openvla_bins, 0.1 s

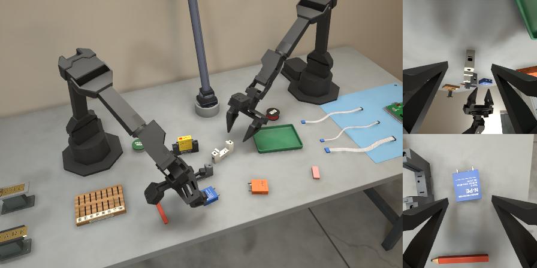R -8 178 948, 38 54 75, 39 63 -66, 66. L 122 1 1107, -41 87 26, 71 48 -51, 66. Camera 818, -4 -73 -68

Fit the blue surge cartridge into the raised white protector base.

128 128 128 128 128 128 255 128 128 128 128 127 128 255
